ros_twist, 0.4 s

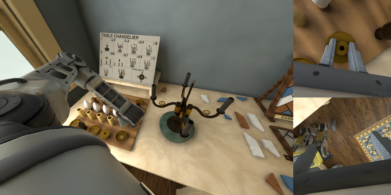R 250 -390 441, 0 0 -100, 0 -100 0, 110. L 298 311 34, 22 45 -86, 90 -43 0, 25. Base. Head 36 44. Camera 106 49 510, 58 43 -69, 59 -80 0

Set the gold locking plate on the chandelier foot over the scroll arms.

right_twist: {linear: {x: 0.000, y: 0.000, z: 0.000}, angular: {x: 0.00, y: 0.00, z: 0.00}}
right_gripper: {position: 0.110}
left_twist: {linear: {x: 0.012, y: -0.049, z: 0.085}, angular: {x: 0.00, y: 0.00, z: -0.02}}
left_gripper: {position: 0.000}
cmd_vel: {linear: {x: 0.000, y: 0.000}, angular: {z: 0.000}}
head: {pan: 0.00, tilt: 0.00}
